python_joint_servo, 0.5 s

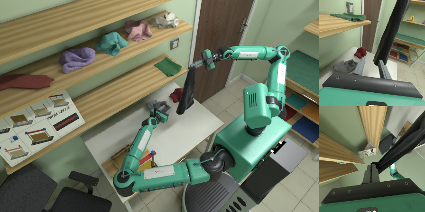R joints 119 56 -95 118 -58 26 -70, 544 -72 606, 38 88 -28, -54 -4 -84, 2. L joints 82 63 -93 119 130 -18 -53, 555 114 337, 31 -90 -31, -95 -33 -1, 40. Torso joints 680. Base. Camera -85 673 1405, 50 -39 -77, -62 -78 -1
right.servo_j([2.085, 0.981, -1.656, 2.057, -1.006, 0.453, -1.230])
right.gripper.move(0.002)
left.servo_j([1.427, 1.095, -1.616, 2.077, 2.277, -0.307, -0.919])
left.gripper.move(0.040)
torso.move(0.680)
base.move(0.000, 0.000, 0.000)

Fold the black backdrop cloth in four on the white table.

right.servo_j([2.411, 0.901, -1.819, 1.992, -1.121, 0.755, -0.852])
right.gripper.move(0.000)
left.servo_j([1.434, 1.073, -1.651, 2.088, 2.238, -0.265, -0.890])
